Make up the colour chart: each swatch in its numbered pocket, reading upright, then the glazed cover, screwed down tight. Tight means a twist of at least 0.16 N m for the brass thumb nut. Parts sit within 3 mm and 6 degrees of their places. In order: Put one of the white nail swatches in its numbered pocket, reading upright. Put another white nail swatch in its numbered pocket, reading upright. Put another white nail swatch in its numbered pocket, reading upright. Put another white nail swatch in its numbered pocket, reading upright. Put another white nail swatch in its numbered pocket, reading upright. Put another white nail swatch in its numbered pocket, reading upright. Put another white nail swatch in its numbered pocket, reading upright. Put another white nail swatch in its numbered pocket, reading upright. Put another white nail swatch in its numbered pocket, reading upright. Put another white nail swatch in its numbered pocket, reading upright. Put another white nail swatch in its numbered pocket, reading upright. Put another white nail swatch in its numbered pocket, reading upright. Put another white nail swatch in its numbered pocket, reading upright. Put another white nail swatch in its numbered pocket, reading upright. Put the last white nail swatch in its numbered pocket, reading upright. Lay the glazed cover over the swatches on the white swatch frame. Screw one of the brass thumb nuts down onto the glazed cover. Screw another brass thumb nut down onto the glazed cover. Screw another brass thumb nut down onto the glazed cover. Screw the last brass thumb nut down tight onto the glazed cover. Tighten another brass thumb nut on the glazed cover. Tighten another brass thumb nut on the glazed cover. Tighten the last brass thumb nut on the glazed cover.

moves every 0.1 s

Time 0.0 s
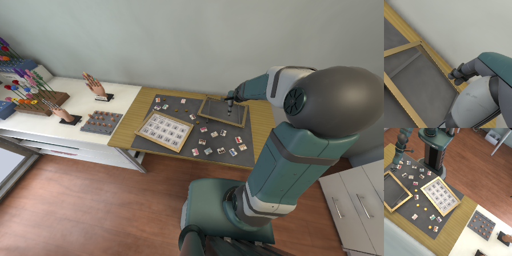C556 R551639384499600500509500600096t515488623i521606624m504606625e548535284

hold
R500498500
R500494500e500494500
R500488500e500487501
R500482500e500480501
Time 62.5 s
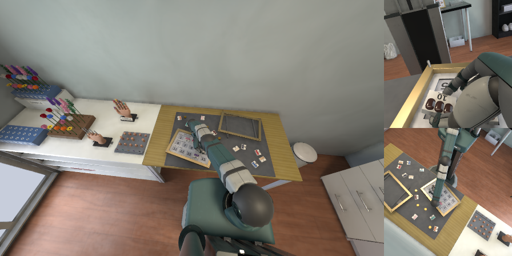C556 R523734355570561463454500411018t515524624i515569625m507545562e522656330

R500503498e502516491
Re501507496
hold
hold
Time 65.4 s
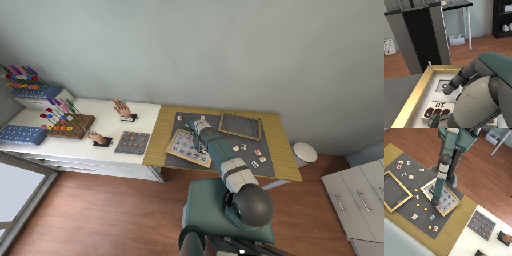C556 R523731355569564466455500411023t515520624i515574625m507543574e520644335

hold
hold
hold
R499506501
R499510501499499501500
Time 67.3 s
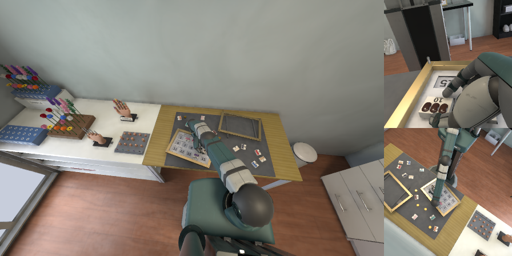C556 R522734355569564466455500411016t515524624i515567625m507543571e521650332

R500495500i500497500m500500497
Rt500503500i500497500
Rt500501500i500502500m499499503
Rm499500505
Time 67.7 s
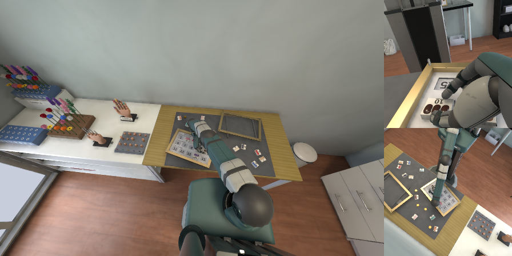C556 R522733355569564466455500411012t515527624i516565625m507543570e520648333

Rt500499500
hold
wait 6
Rt500494500i500505500
Rt500490500i500509500
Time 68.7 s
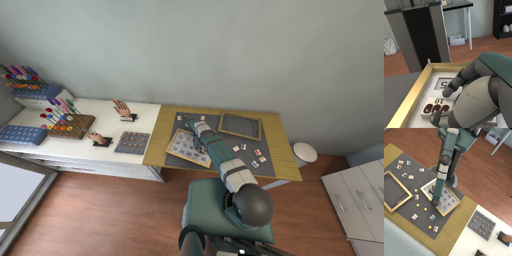C556 R522733355569564466455500411016t515525624i516569625m506543574e520648333

hold
hold
Rt500498500
hold
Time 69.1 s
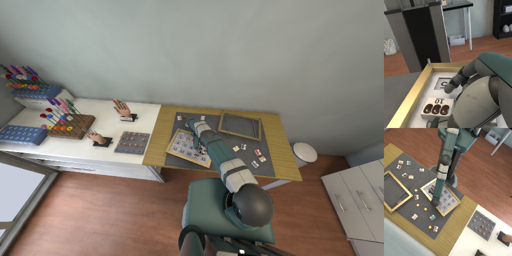C556 R522733355569564466455500411029t515516624i516577625m506543574e520648333

R500500500500500501500
R501499499503497506500
R503498497506494513500
R505495496508492517500
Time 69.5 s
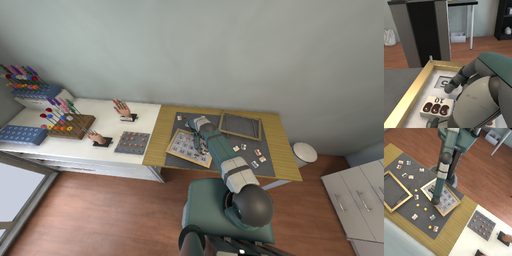C556 R523733355562573473461500408029t515516624i516577625m506543574e519637336

R507496496507492516500
R507497496504495510500
R506499496
hold
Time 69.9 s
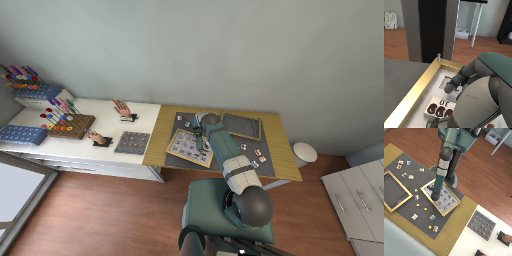C556 R525733354554582480466500406029t515516624i516577625m506543574e520622339

hold
Rt500502500
R501504500500501499500t500506500i500491500
R501507500
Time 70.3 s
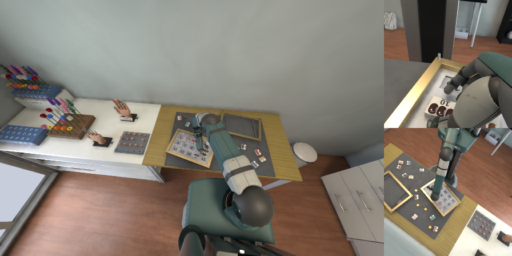C556 R525733354555581480465500406024t515519624i516573625m506543574e520623339

R501506500t500505500i500496500
Rt500504500i500497500
Rt500504500
Rt499500500i499500500
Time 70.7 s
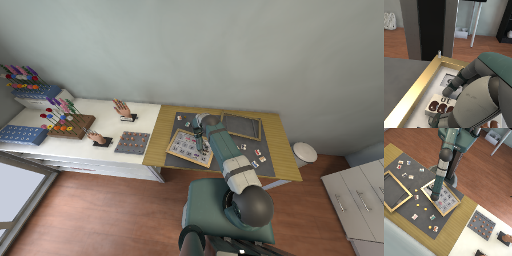C556 R525734354555581480465500406018t516523625i516570625m506543574e520625339

R499498499t500504499i500496499m500500499
R499496499t500503499i500497499m500500497
Rt500504499i500496499
R500499499i500498500m500500497
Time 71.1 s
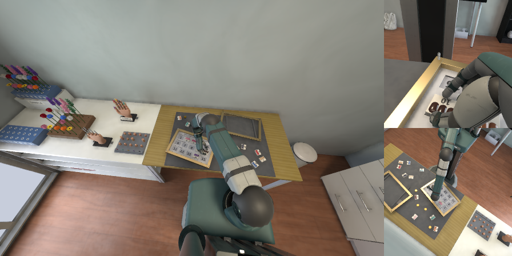C556 R525733354555581480465500406014t515526624i516566624m506543571e520623339

Ri500498500m500500497
Rt500500501i500501501m500500503
Rt500501500i500499500
Rt500498501i500502501
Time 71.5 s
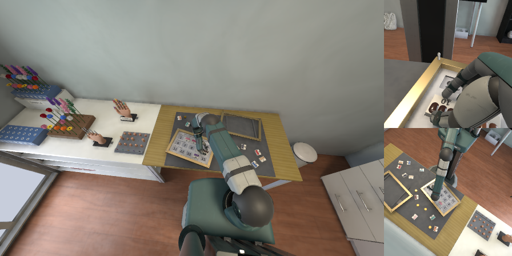C556 R525733353555581480465500406013t515527624i516566625m506543573e520623339

Rt500499500
hold
Ri499500500
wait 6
R502493500t500496501i500503500
R506487499500502500500t500486501i500514500
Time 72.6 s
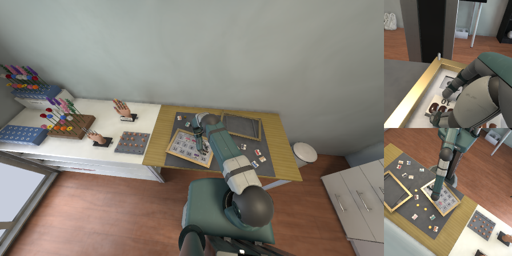C556 R525733353555581480465500406016t515525624i515568626m506543574e520622339

R519485498500506499500t500486500i500514500
R535489495499510499500
R551494490499515499500
R562498485499519498500
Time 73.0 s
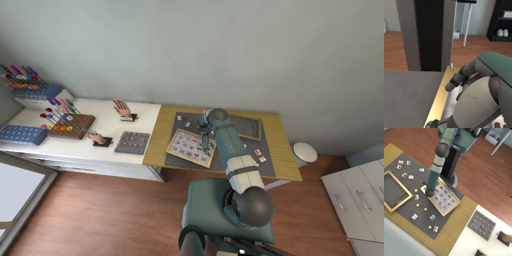C556 R538728351553580472453500412036t515512624i515582626m506543574e531615342

R564500478498521498500
R562500475498522498500
R557500471498521498500
R552501469498520498500
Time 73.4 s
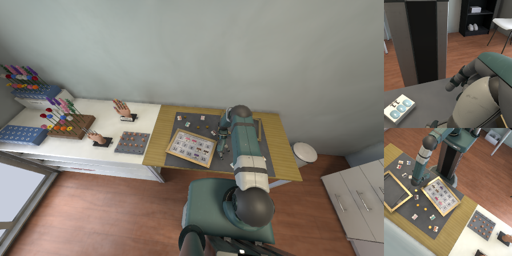C556 R561728343545579457431500427036t515511624i515582626m506543574e555612343

R540507472498517498500
R527513478499513498500
R513516488499507499500
R504513495
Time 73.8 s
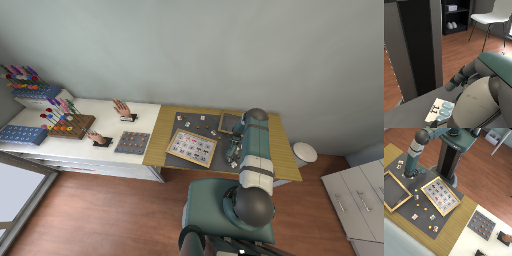C556 R576732332535577446417500445036t515511624i515582626m506543574e569615340

R500508499
hold
hold
hold
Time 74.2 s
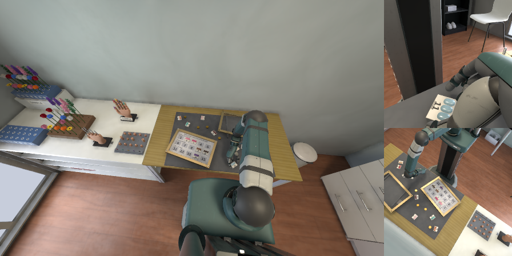C556 R576734331535577446417500445036t515511624i515582626m506543574e570617340

R499505500500500499500t500506500i500490500
R498510499
R498508499499500499500t500506500i500495500
Rt500504500i500497500
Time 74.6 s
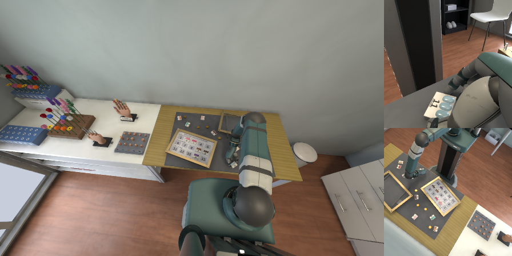C556 R576737331536576445416500445027t515517624i515575626m506543574e569620340

R500500500t500499500i500497499
R500499500t500503500i501493499m500500499
R500491500501501498500t500507499i501491498m500500497
R500483500502503495500
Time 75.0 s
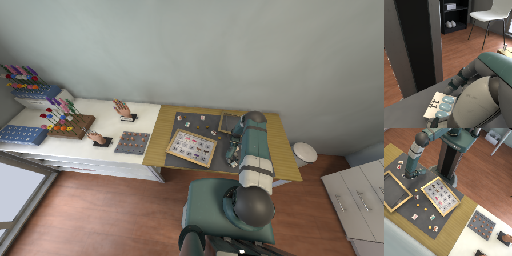C556 R576735331537576446416502446026t515517624i516571625m506543572e569618340

R500481500505510487500t500509499i500493499m500500497
R500486500509518477500t501509499m500500497
R500492500513527470500m500500497
R499497500516534467500t501508499i501492499m500500497
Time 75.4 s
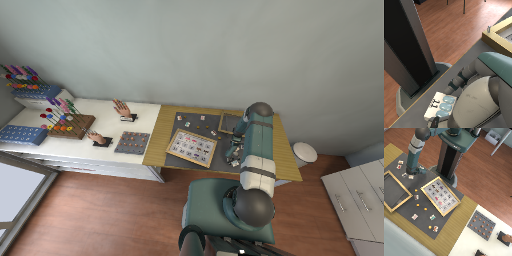C556 R576730331546570445411538474025t515518624i515572625m506543568e569604340

R501500500518540467500
R502500501519544470500m500500497
R504499501520547474500
R504499500521549478500m500500497
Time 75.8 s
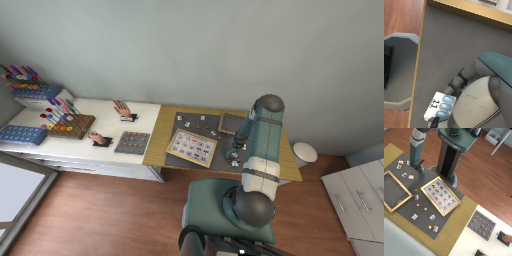C556 R576730331538568437433567531025t515518624i515572625m506543566e571591336

R505498499522551481500
R505498499524552485500
R505498498525553489500m500501499
R504498497527553492500
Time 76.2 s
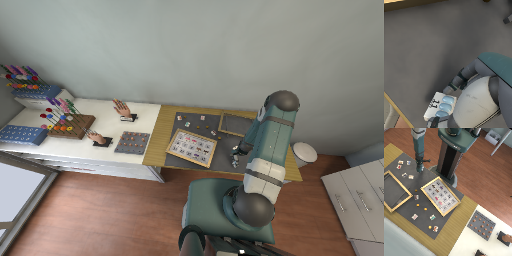C556 R576730331505585448500553585025t515518624i515572626m506544563e575582331

R503498495529552496500
R503498494530551499500
R503499493532549503500
R503501493534547506500
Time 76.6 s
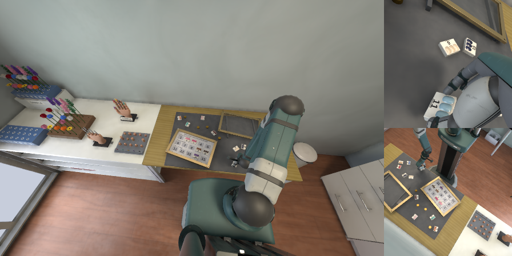C556 R577729330481598494561516577026t515518624i515572626m506544563e582586330

R501502492537544508500
R501504491537540511500
R500512492534532511500
R500520494528523510500
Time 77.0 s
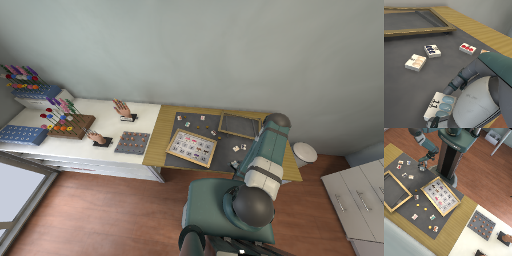C556 R577731330478583550591500540026t515518624i515572626m506544563e588612332

R500522496518514506500
R500518498507505502500
R500510501494495497500
R500502503484487493500
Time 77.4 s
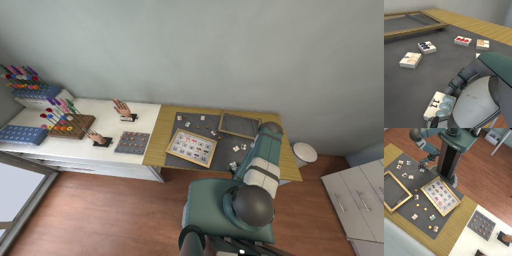C556 R577737329479579558594499535026t516518624i515572626m506544563e588626332

R500498505476478488500
R500498506473471485500
R499498506475466482500
R497498504478463480500
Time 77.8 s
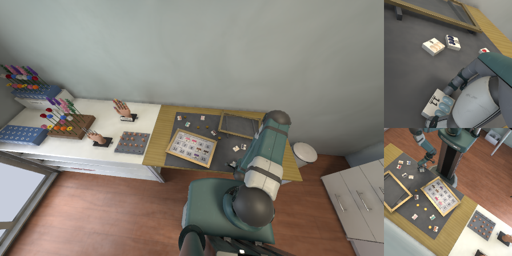C556 R577737330485598516569499572026t517517624i515572626m506544563e586609333

R496499503482462478500
R496500503486461477500
R495501502489460475500
R495501501492460473500
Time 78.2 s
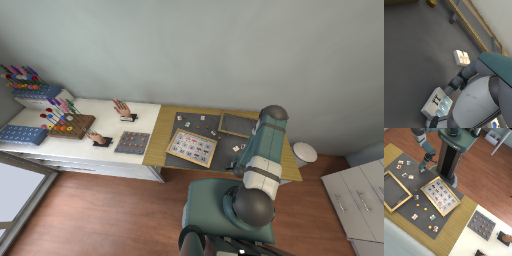C556 R576737330517599497520499598026t517518624i515572626m506544563e581604335

R494502499496462471500
R494502498500465470500
R495503497503471472500
R496503498504478477500
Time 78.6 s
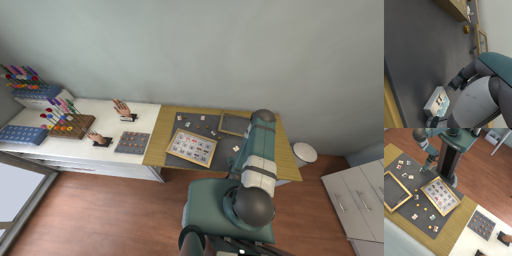C556 R576737330549587512478499598026t516518624i515572626m506544563e576613338

R498502498503487486500
hold
hold
Rt499508499m500501499
R500500500500500500500
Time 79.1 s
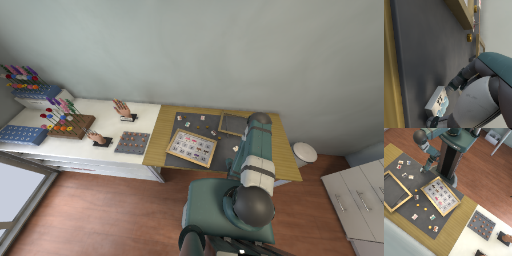C556 R576737330557580520467500594026t516518624i515572626m506545563e574618339

hold
R500499500
R499492501
R496483503500499500500
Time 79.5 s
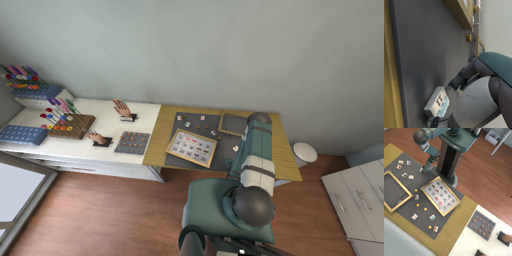C556 R575736330557580520467500594026t515518624i515572626m506545562e574617339

R487475510500495501500
R477474518500491502500
R464481527499487502500
R454492532499484503500
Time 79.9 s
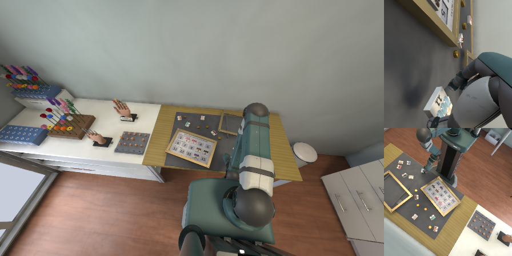C556 R567727337553581526456500590026t515518624i515572626m506545562e563605341

R447498533498483503500
R443500531498483503500
R439500529498483504500
R436500527498484504500
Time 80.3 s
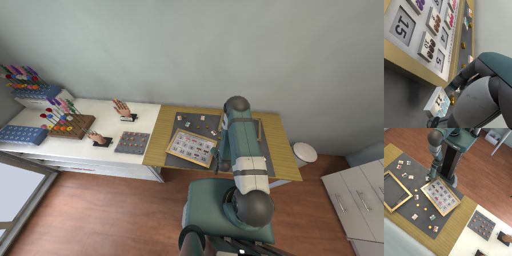C556 R544726350542584535436500577026t515518624i515572626m506545562e541597341

R433499524498484503500
R430499522498484503500
R428500518497485503500
R426500515497486503500
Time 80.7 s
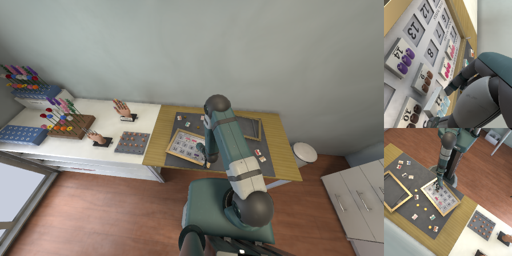C556 R516727359531586540421500561026t515518624i515572626m506545562e520592336

R425500510497486502500
R423499507497486502500
R422499503497487502500
R424500499497488502500
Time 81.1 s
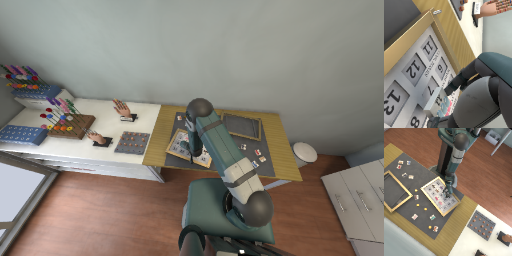C556 R485726362521589541411500545026t515518624i515572626m506545562e504590328

R435506496497490502500
R449512494498492501500
R470515495t501507499i501493499m500500501
R487513497499498501500
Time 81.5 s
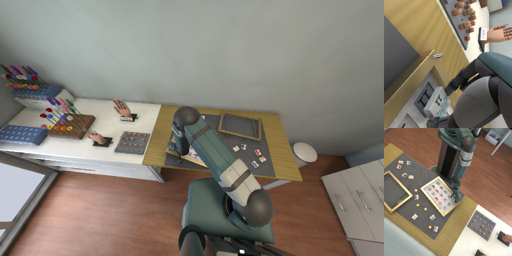C556 R465730361516590541406501535026t515518624i515572626m506545562e494594322

R496508498
hold
hold
hold
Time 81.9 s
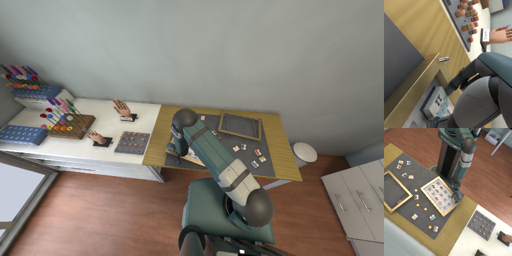C556 R463733360515590540406500534026t515517624i516572626m506545563e493596322

R500501500502498500500
R499502500504496499500
R499503499
R500503499
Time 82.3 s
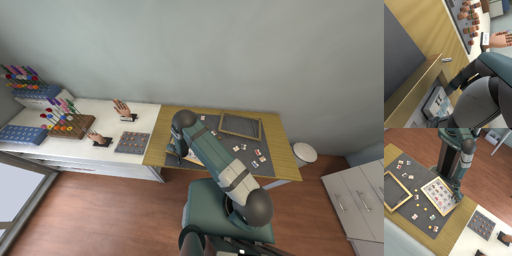C556 R463733360514589544405500531026t515517624i516572626m506545563e492597322

R501503500
R501503500
hold
hold
Rt500505499i500495499
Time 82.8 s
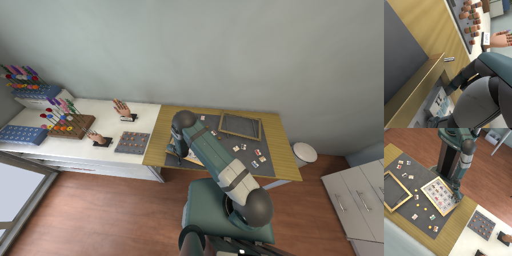C556 R463734360514589544405500531026t515517624i515572626m506545563e492599322

Rt500504499i500496499m500499502
Rt500503500i500497500
Rt500501500i500499500m500500501
Rt500499500i500501500m500501499
R500500500t500497500i500503500
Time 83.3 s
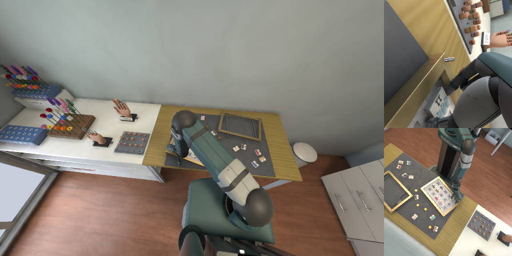C556 R463734360514589544405500531029t515516624i515573626m506545564e492599322

Rt500496500i500504500
Rm500500499
Rt501500500
Rt500501500
Ri501501500
Ri501502500
hold
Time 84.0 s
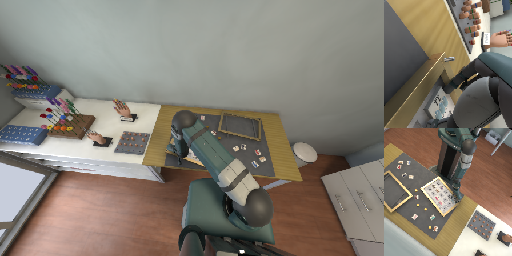C556 R463734360514589544405500531032t515514624i516577626m506545563e492599322

R500498500
R500495500
R500493500
R500492500i500502500m500499503
